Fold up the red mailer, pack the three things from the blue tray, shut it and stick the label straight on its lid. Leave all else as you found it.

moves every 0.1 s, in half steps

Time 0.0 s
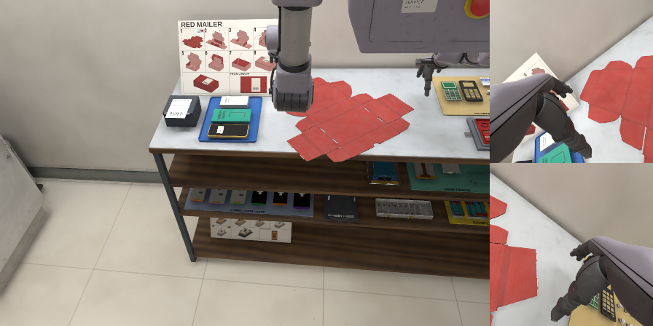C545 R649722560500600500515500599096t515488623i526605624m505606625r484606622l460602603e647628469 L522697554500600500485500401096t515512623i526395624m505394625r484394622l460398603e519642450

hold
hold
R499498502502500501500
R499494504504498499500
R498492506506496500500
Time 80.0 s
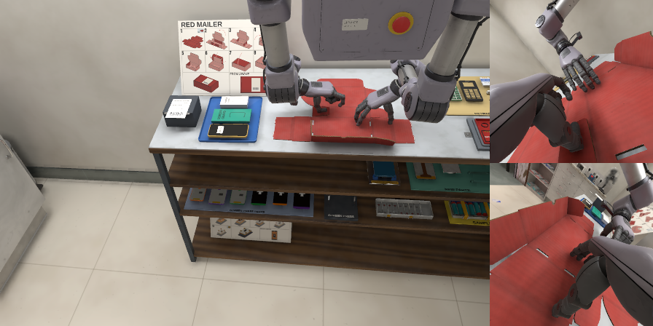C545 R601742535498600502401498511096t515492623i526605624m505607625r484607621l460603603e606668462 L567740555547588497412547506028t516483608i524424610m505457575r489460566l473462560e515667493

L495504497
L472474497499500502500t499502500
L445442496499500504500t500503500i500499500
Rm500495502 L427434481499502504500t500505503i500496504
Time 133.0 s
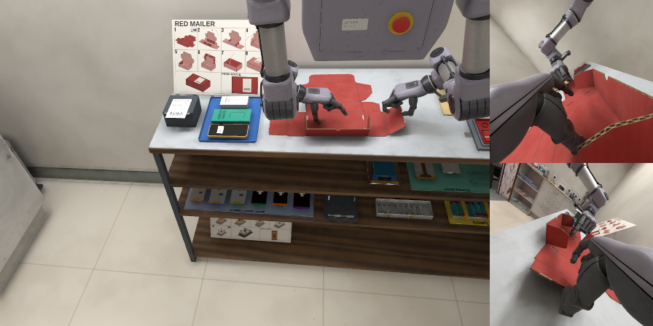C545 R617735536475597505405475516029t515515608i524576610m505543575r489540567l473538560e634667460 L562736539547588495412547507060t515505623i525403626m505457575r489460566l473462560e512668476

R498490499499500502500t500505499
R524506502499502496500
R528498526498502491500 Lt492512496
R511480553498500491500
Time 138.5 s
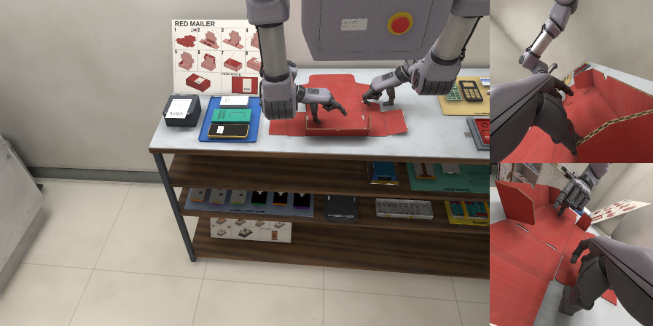C545 R608744559489599502402489517028t515517608i524576610m505543575r489540567l473538560e620666487 L562736539547588495412548508059t515503623i525403626m505457575r489460566l473462560e512668476

R499526498
R494512500
R485504502
R477502500
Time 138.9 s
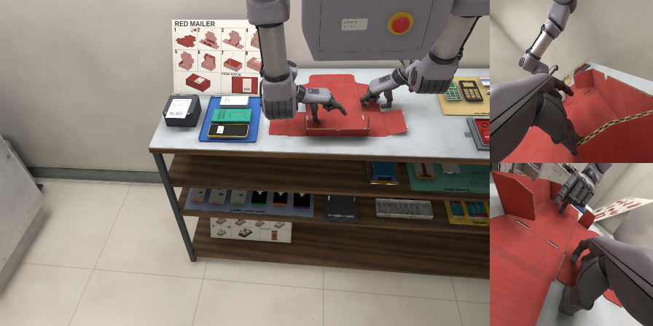C545 R606746560490600502402490517029t516516608i524576610m505543575r489540567l473538560e618665489 L562736539547588495412548508059t515504623i525403626m505457575r489460566l473462560e512668476

R475502500
Rt500500501
hold
R488500499501500504500t500503500 Lt492511497
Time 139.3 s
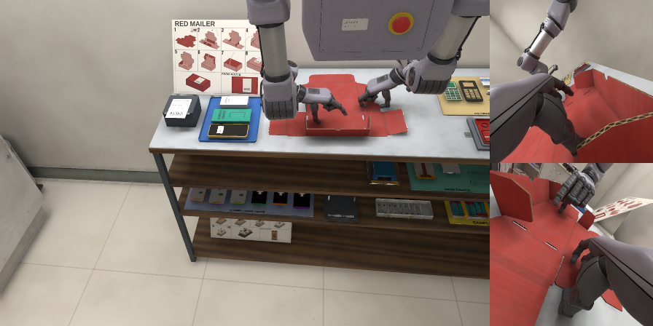C545 R605746560491600502402491517031t516514609i524576610m505543575r489540567l473538560e616666488 L562736539547588495412547508060t515505622i525403626m505457575r489460566l473462560e512668476

R490496497500500506500
R490490497500500508500
R488480499502500509500t500505499
R485470500503500511500
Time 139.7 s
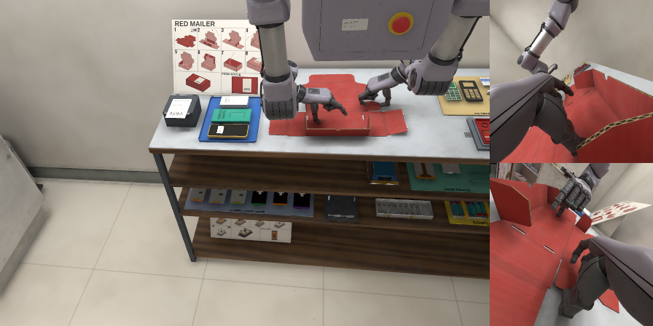C545 R604743560487599503402486517032t515513610i524576610m505543575r489540567l473538560e617666487 L562736539547588495412547507060t515505622i525403626m505457575r489460566l473462560e512669476

R482464499502500515500t501507498
R475462500501500519500
R468460502503500519500t501508497
R458462501504500526500t501509497
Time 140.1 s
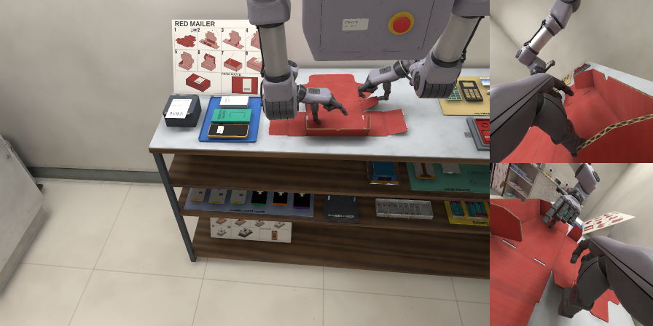C545 R601734561476597505404476516030t516515608i524576610m505543575r489540567l473538560e619667484 L562736539547588495412547507061t515505622i525403626m505457575r489460566l473462560e512668476

R448466503504500532500t501508498
R437480502504500532500
R434494501503500528500
R435510501503500521500t499499501
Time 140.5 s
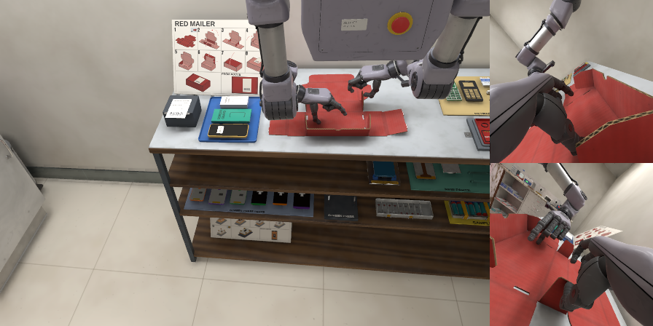C545 R588730561457590507411457516023t516521607i524576610m505543575r489540567l473538560e618667484 L561736539547588495412547507059t515503623i525403626m505457575r489460566l473462560e512669476

R443518505503500513500t499498501
R451532506
R460542504t500497501
R472544503t500497501
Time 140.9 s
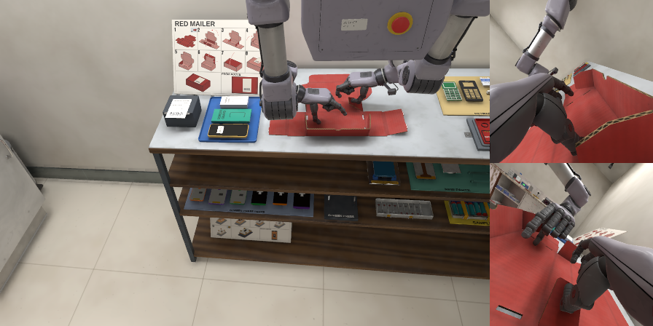C545 R578737562454588508413453515026t515519607i524576610m505543575r489540567l473538560e613665489 L561736539547588495412548507059t515503623i525403626m505457575r489460566l473462560e512668476

R484538500t500496501
R494524500t500497501
R502506499t500497501 Lt493512497
R522484495497498497500
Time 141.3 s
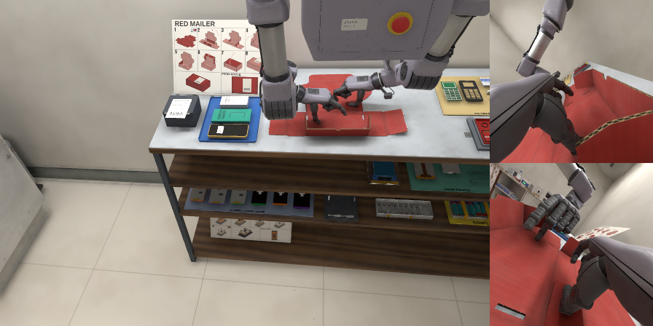C545 R576740563454589508413454515027t516518608i524576610m505543575r489540567l473538560e612664493 L562736539547588495412548508059t515503623i525403626m505457575r489460566l473462560e512668476

R540464496492496492500
R549466501484494483500
R543484501477492477500
R539498502474492472500t500501500
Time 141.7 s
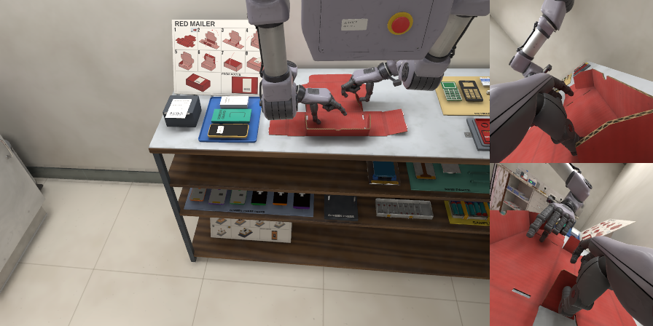C545 R586735562466594495407468516030t515515609i524576610m505543575r489540567l473538560e613664492 L562736539547588495412548508059t515503623i525403626m505457575r489460566l473462560e512669476

R536500503474492472500
R538500504474492472500
R538500504476492473500
R525500500484494481500
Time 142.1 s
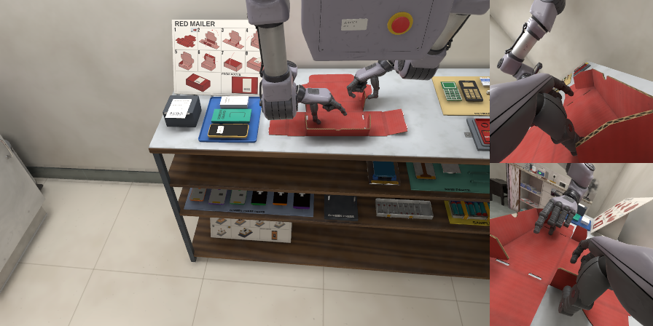C545 R594736562485596477402489515029t516516609i524576610m505543575r489540567l473538560e612661501 L562736539547588495412548508059t515503623i525403626m505457575r489460566l473462560e512668476

R510500501
Lt493512497
Ri500498500
Rt500504500i500495500
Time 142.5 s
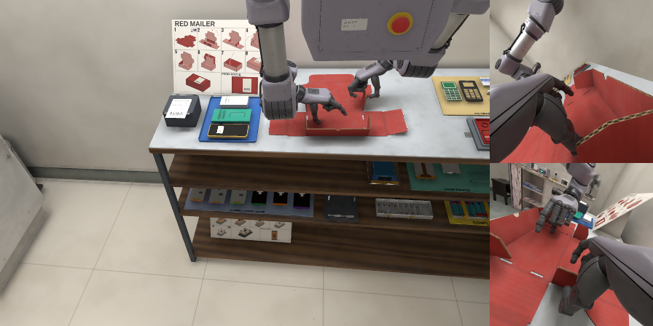C545 R594736562487596476401490514028t516516609i523575610m505543575r489540567l473538560e612660502 L562736539547588495412548508059t515503623i525403626m505457575r489460566l473462560e512668476

hold
Rt500505500i500495500
Rt500505500i500495500
Ri500495500
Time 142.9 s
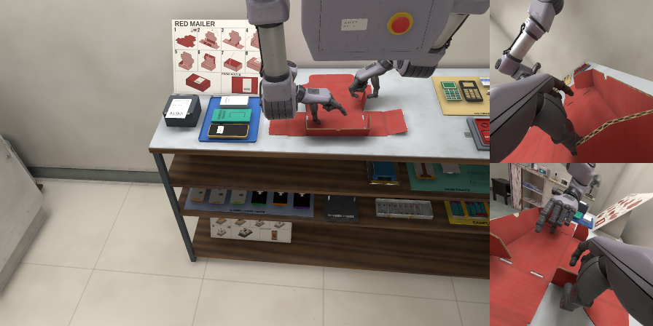C545 R594736562487596476401490514019t516522609i523568610m505543575r489540567l473538560e612660502 L562736539547588495412548508059t515503623i525403626m505457575r489460566l473462560e512668476

Ri500495500
Rt500502499i500495500
Rt500502500i500495500
Rt500503500i500495500
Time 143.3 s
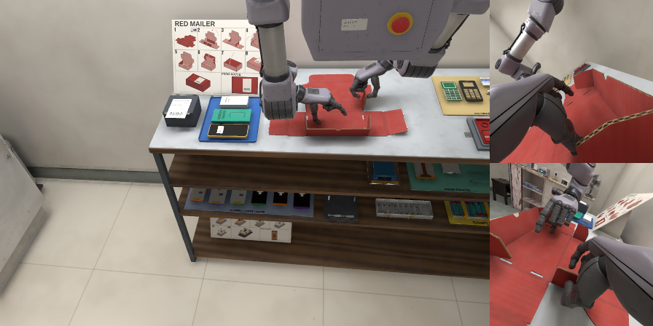C545 R594736562487596476401490514013t516525609i522562610m505543575r489540567l473538560e612660502 L562736539547588495412548508059t515503623i525403626m505457575r489460566l473462560e512668476

Rt500504500i500495500 Lt494512497
Rt500504500i500495500
Rt500504500i500495500
Rt500504500i500495500
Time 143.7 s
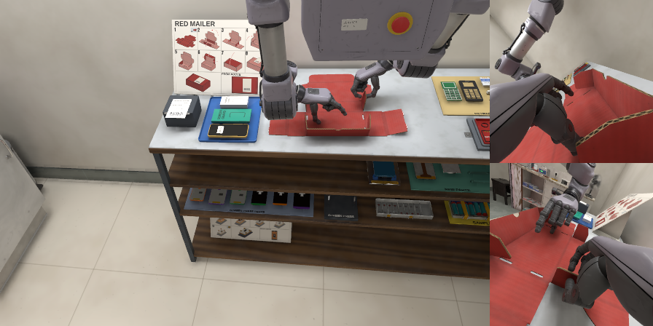C545 R594736562487596476401490514005t516530609i522556610m505543575r489540567l473538560e612660502 L561736539547588495412548508059t515503623i525403626m505457575r489460566l473462560e512668476

Rt500504500i500495500
Rt500504500i500495500
Rt500500499i500498500m500500499
Rt501505497i500496497m500500498r500500498l500500499
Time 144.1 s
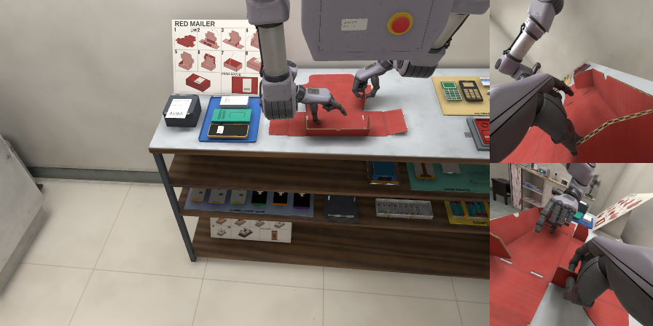C545 R594736562487596476401490514000t516533609i521551610m505544575r489540567l473538560e612660502 L562736539547588495412548508059t515503623i525403626m505457575r489460566l473462560e512668476

Rt501513493i499489491m500500497r500500497l500500497
Rt503521488i499483486m500500497r500500497
Rt503523487i499485487m500500497r500500497l500500497
Rt504525486i499483486m500500497r500500497l500500498
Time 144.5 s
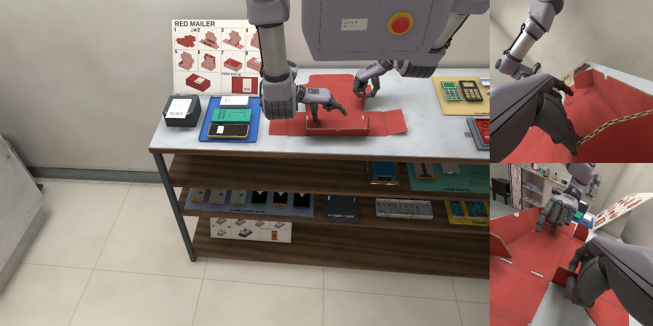C545 R595736562487596476402491514000t516534608i521548607m505545572r489540563l473538556e612660502 L562736539547588495412548508059t515504623i525403626m505457575r489460566l473462560e512668476

Rm500500497r500500497l500500498
Ri499482486m500500497r500500497l500500498
Rm500500497r500501497l500500498
hold
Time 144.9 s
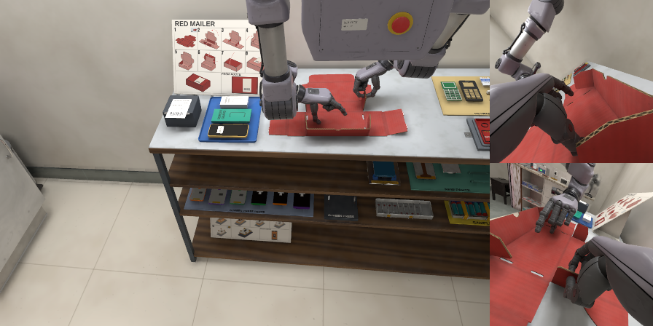C545 R595735562487596476402491515000t516534609i521548608m505545568r488541559l473538554e612660502 L562736539547588495412548508059t515503623i525403626m505457575r489460566l473462560e512668476

Rt504525484m500500497r500501498l500501498
Lt493512497
Ri499482484m500500497r500501498l500501498
hold
Rm500500497r500501499l500501499
hold
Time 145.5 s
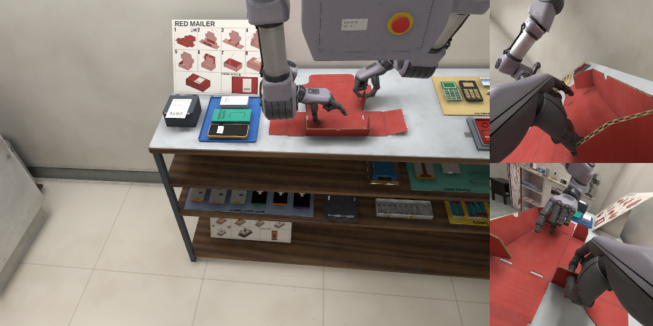C545 R595735562487596476402491515000t516534609i521548608m505545564r488542556l473539551e612660502 L562736539547588495412548508059t515503623i525403626m505457575r489460566l473462560e512668476

hold
hold
R498500493516498500500
R497496487532496498500
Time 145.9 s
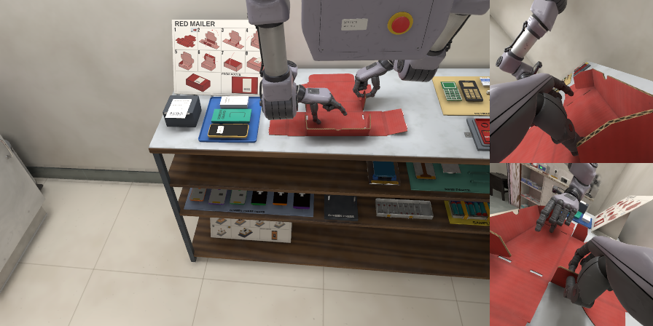C545 R595735562487598483402490514000t516534609i521548608m505545563r488543556l472540551e611662499 L562736539547588495412548508059t516504623i525403626m505457575r489460566l473462560e512668476

R499494481538496496500
R498496483540496496500
R499498481540498496500
R499500479540498496500
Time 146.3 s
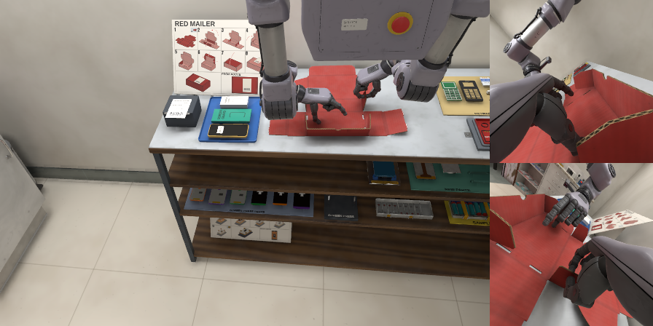C545 R594734560491599511401489511000t516534609i521548608m505545563r488543556l472540551e607666483 L562736539547588495412548508059t515503623i525403626m505457575r489460566l473462560e512668476

R498500477540498496500
R498502475541498494500t504525483i499483486l500501500
R497504472541498494500
R498508470538496496500
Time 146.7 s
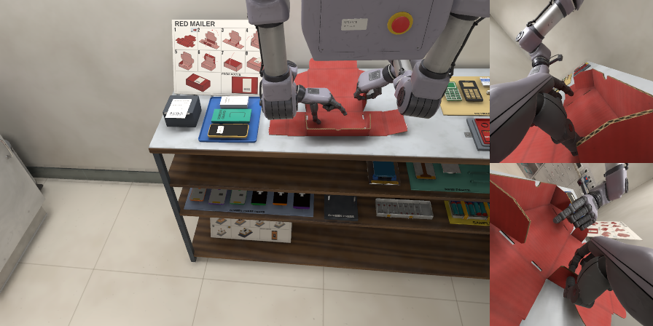C545 R594733558494592539401490507000t516534610i521548607m505545563r488543556l472540551e604668467 L562736539547588495412548508059t516503623i525403626m505457575r489460566l473462560e512668476

R498510468538496496500
R499512467536498495500
R497514464528498497500 Lt492512497
R498518462519498499500
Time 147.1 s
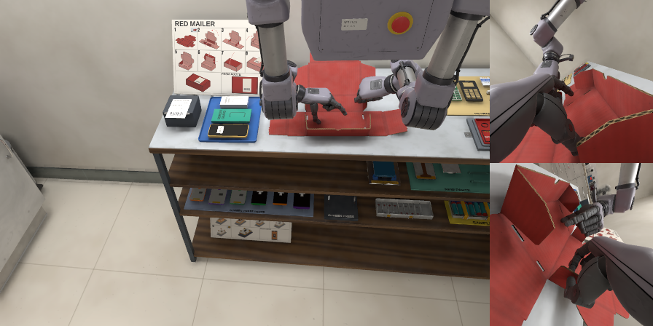C545 R594733554495580559401491505000t515534609i521548608m505545563r488543556l472540551e603667454 L562736539547588495412548508059t516504623i525403626m505457575r489460566l473462560e512668476

R498520462513500499500
R496524460508500500500
R497526464506498502500 Lt492512497
R497528466504498501500
